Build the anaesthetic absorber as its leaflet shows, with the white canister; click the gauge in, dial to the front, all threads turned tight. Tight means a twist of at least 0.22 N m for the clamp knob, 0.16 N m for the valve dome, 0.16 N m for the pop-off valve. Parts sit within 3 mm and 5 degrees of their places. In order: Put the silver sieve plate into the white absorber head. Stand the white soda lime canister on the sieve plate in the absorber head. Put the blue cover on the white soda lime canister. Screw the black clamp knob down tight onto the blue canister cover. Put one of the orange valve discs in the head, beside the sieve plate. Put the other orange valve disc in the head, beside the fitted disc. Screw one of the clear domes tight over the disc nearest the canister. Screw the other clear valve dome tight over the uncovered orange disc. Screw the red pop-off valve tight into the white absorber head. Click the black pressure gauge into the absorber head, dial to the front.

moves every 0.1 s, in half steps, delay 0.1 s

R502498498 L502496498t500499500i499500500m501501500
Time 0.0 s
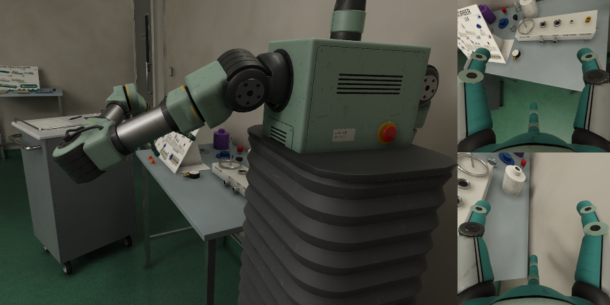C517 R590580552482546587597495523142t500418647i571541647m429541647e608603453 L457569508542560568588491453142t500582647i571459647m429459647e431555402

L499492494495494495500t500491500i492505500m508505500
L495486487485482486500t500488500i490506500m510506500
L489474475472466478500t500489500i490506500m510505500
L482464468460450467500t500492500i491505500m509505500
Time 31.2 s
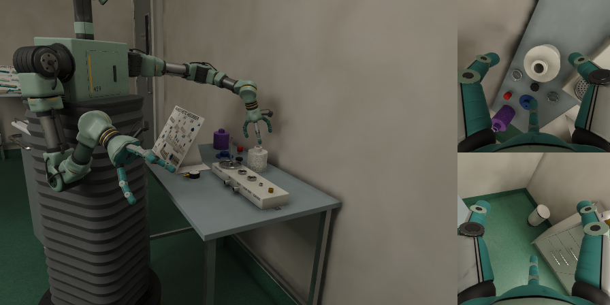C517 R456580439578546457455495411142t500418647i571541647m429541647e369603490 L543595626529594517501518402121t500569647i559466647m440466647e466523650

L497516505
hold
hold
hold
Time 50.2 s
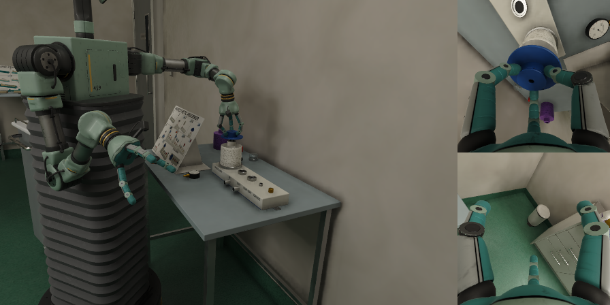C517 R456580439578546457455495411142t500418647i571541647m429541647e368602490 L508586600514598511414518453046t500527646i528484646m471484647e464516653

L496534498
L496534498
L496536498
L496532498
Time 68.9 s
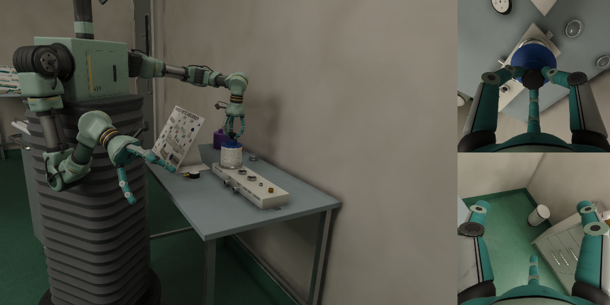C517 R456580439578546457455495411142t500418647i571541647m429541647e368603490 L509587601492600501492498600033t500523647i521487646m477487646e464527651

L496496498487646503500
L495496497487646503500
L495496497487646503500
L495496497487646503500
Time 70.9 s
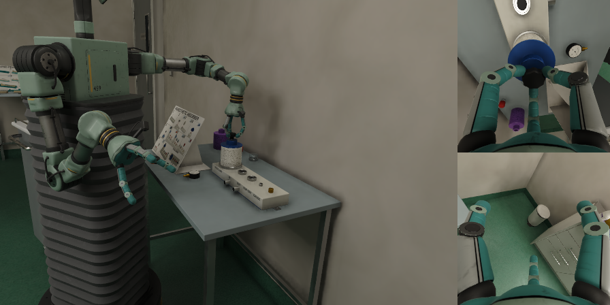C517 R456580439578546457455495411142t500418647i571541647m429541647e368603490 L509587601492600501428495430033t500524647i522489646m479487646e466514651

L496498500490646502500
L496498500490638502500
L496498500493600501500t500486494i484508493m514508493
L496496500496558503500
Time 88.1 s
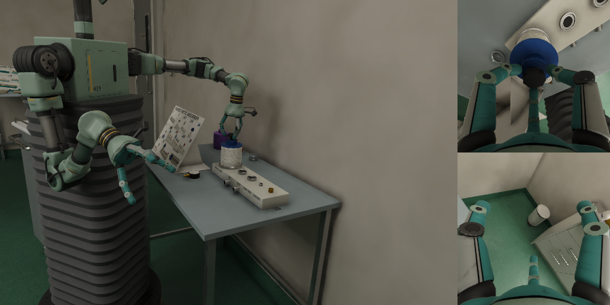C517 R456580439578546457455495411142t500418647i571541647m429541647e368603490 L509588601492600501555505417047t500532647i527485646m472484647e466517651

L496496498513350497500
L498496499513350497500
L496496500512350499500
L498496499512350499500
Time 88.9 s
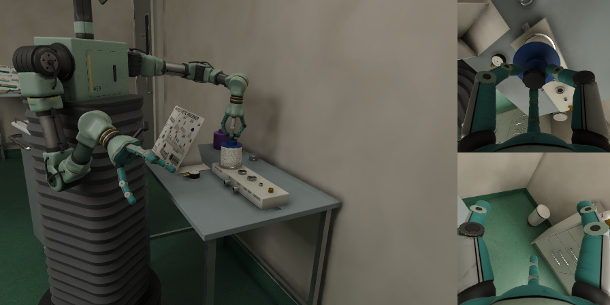C517 R456580439578546457455495411142t500418647i571541647m429541647e368603490 L509588601492600501578506562047t500532647i527485646m472484647e465523651

L496496498512350499500
L498496499512350499500
L498498499512350499500
L496498498513350497500
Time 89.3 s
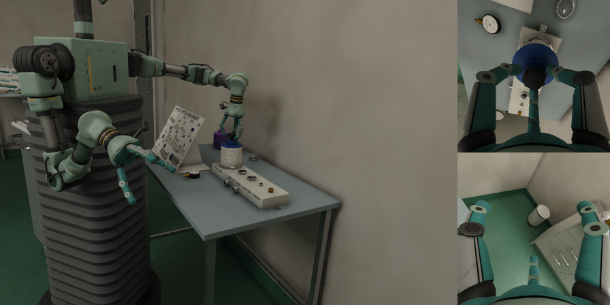C517 R456580439578546457455495411142t500418647i571541647m429541647e368603490 L509588601492600501507500600047t500532647i527485646m472484647e465526651

L496498498513350497500
L496496500512358499500t500496500i497501501m504502500
L497496501509396500500t500495500i496502501m505503500
Lt500495500i496502500m505503500
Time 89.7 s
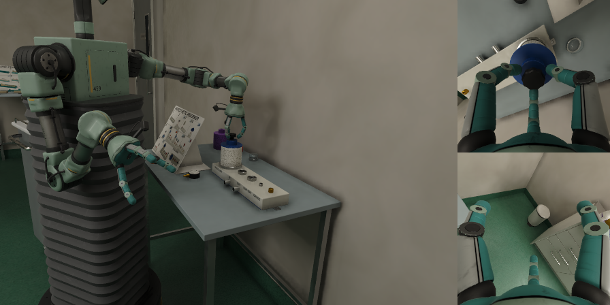C517 R456580439578546457455495411142t500418647i571541647m429541647e368603490 L509588601492600501440495580046t500531647i527485646m473484647e464529651

L496498498503478499500t500495500i495503500m505503500
Lt500495500i498501500m501501500
L496496498500502500500t500495500i499500499
L496496500500510500500t500497499i495503498m506503498
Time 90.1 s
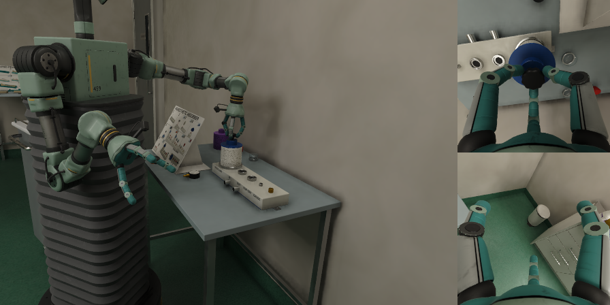C517 R456580439578546457455495411142t500418647i571541647m429541647e368603490 L509588601492600501422493562036t500525647i523487647m477487647e464530651

L498498499496544500500t500493496i489507495m513507494
L498498499493584501500t500489494i483510492m519511491
L498496499490616502500t500488495i482511492m519511491
L496496498488634501500t500488495i483510492
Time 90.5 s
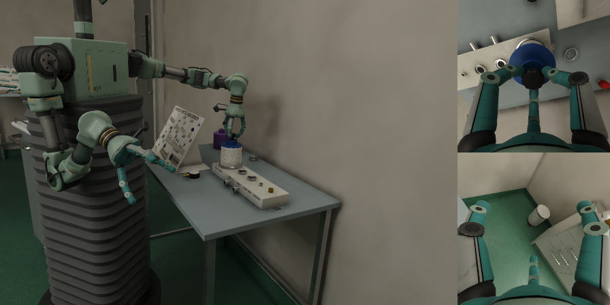C517 R456580439578546457455495411142t500418647i571541647m429541647e368603490 L509588601491600501442494581034t500524646i522487646m478488646e464528651

L496496498488640501500m518509491
L496496498488644501500
L496496498488646501500
L496494498487646503500
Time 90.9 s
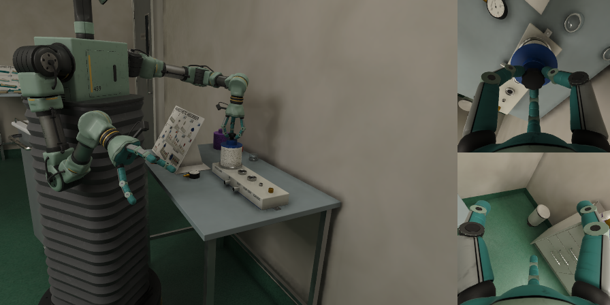C517 R456580439578546457455495411142t500418647i571541647m429541647e368603490 L509588601492600501514500599033t500523646i522487646m478488646e465525651

L495496497487646503500
L495496497487646503500
L494494499487646503500
L494494499487646503500
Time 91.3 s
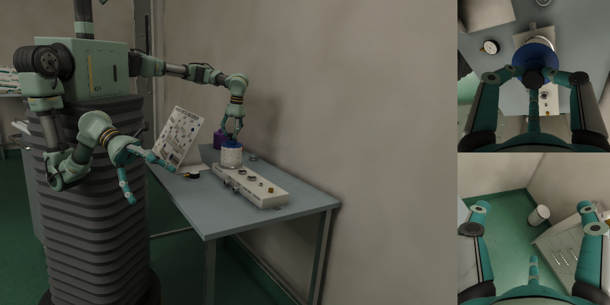C517 R456580439578546457455495411142t500418647i571541647m429541647e368603490 L510588601492600501575505566033t500523645i522487647m478488647e465523651

L494494499487646503500t500489496m519509491
L494496499487646503500
L494496499487646503500
L494496499487646504500
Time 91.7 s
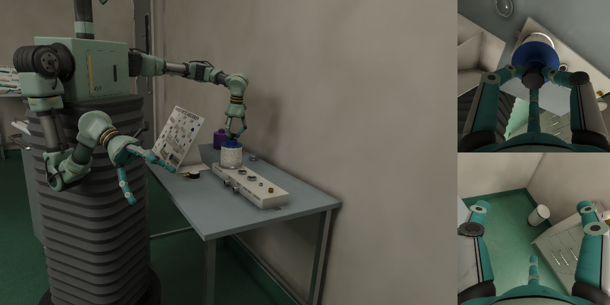C517 R456580439578546457455495411142t500418647i571541647m429541647e368603490 L510588601493600501598507482033t500523645i522487646m477488647e465520651

L493496501489646503500
L493496501489646503500m520508491e505480496
L493496501489646503500
L493496501489646503500i486511493m522505491
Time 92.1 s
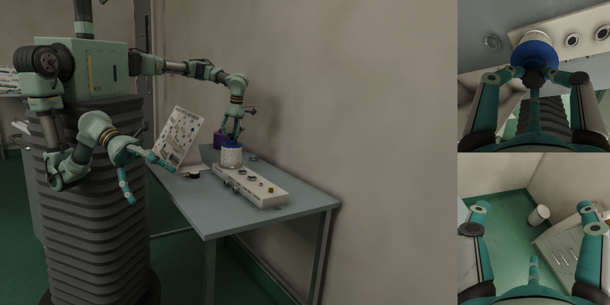C517 R456580439578546457455495411142t500418647i571541647m429541647e368603490 L510588601493600501555505417033t500524646i520486646m476489647e466517651

L493496501489646503500
L495496502489646503500
L495496502489646503500
L496496500489646503500
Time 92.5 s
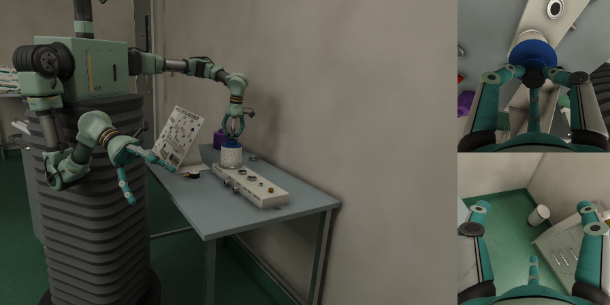C517 R456580439578546457455495411142t500418647i571541647m429541647e368603490 L509588601493600501488500401033t500524646i522488646m478488647e466515651

L495496502487648503500
L495496502487648503500
L495496502488648501500i487515493m522502491
L498498499490640502500i488519492m522497492
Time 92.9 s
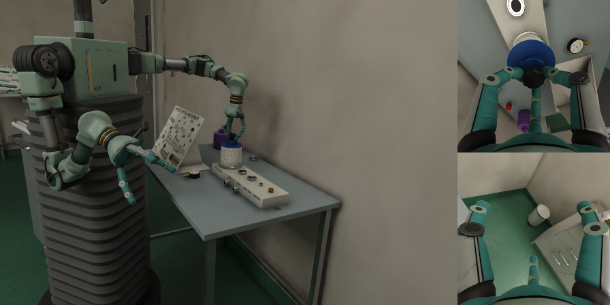C517 R456580439578546457455495411142t500418647i571541647m429541647e368603490 L509588601492600500415494447033t500524646i519481646m478493646e466513651

L499498497493604501500t500487495i490523492m520497493
Li493526492m518495494
hold
hold
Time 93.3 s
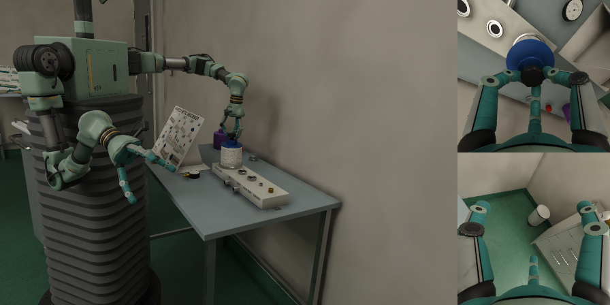C517 R456580440578546457455495411142t500418647i571541647m429541647e368603490 L509588602492600501400492497032t500524646i517479646m481494645e466512651

hold
hold
L495496493500502500500t500493498i493510497m508499498
L495496493500500500500t500499500i499500500m501500500
L495496493500498500500t500502500i502500500m499499500
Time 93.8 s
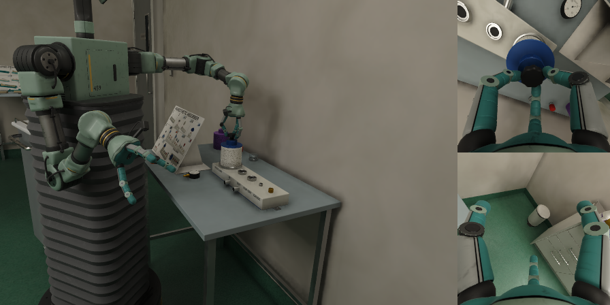C517 R456580439578546457455495411142t500418647i571541647m429541647e368603490 L509588602492600501400492499033t500525646i516478645m479494645e466512650

L497498494t500503500i504500500m499498500
Lt500504500i505500500m499497500
Lt500505500i507500500m496494500
Li507503501m495492500
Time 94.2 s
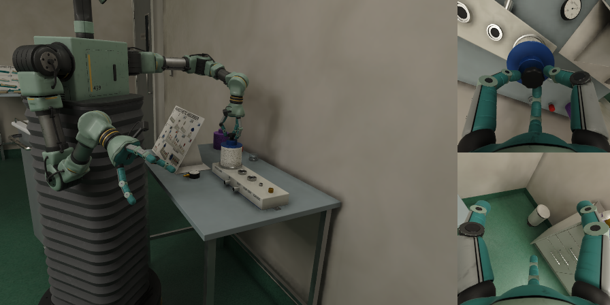C517 R456580439578546457454495411142t500418647i571541647m429541647e368603490 L509588601492600501400492498040t500528647i520477646m475493646e467512650

Lt500503500i506505501m495492500
L496484498i504505501m498494501
L496460500i502504500m500497500
L487438504500500496500t500491500i494507500m508503500
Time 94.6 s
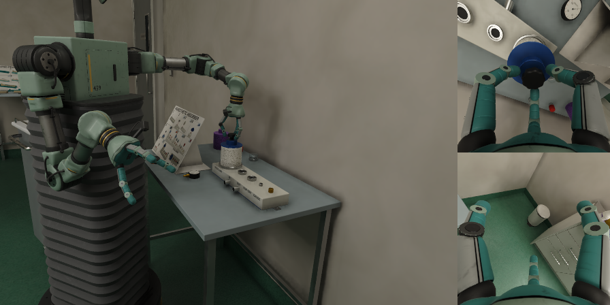C517 R456580439578546457455495411142t500418647i571541647m429541647e368603490 L509588601492600501400492498048t500532647i526481647m471485646e467512650

L473426513502498492500t500488500i490507500m510506500
L451420524502498483500t500489500i491506500m510506500
L428416539504496475500i496503500m504502500
L408412552502494474500t500499500m502501500
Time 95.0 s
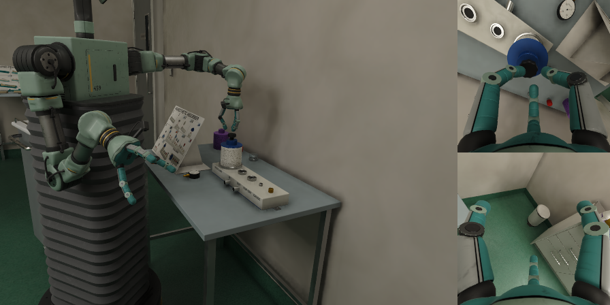C517 R456580439578546457455495411142t500418647i571541647m429541647e368603490 L505576604498600501400498497027t500520647i519489647m480489646e460507658

L397412559501494480500t500496498i495503498m505502498
L394416562499494497500t500499500i498501500m502501500
L395422560497494514500t500496499i495503498m504503498
L406432555498494526500t500493497i490505495m509505496
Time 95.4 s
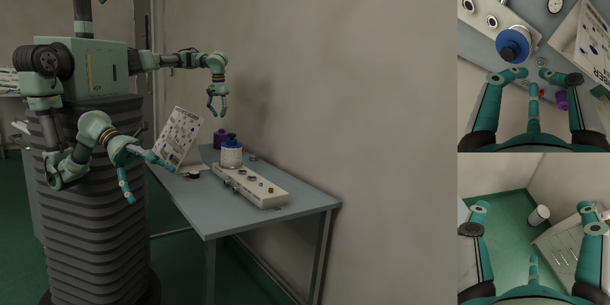C517 R456580439578546457455495411142t500418647i571541647m429541647e368603490 L490563613507600502400507494021t500518646i516491646m483490646e444507671

L423446544497496528500t500502501i501499501m500500501
L447462529497498523500
L469478516m495497503
hold
